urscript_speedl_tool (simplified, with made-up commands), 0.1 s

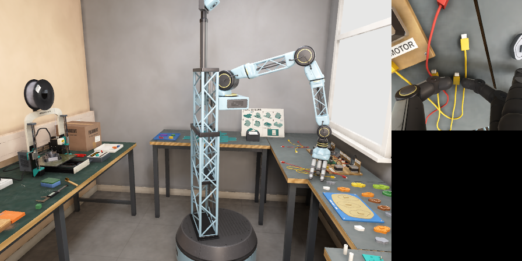R 777 627 1592, -1 100 1, -52 0 -85, 17, tips 0 -21 157, 30 125 157, 0 19 160, -30 125 157. Base. Camera 635, 0 21 98, 100 0 0

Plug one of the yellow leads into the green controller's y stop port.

speedl(in_tool([0.000, 0.000, 0.000, 0.00, 0.00, 0.00]), a=5)
rq_move(230)
set_thumb([0.000, 0.028, 0.009])
set_index([0.000, 0.000, 0.000])
set_middle([0.000, -0.017, 0.004])
set_ring([0.000, 0.000, 0.000])
set_base([0.000, 0.000, 0.00])
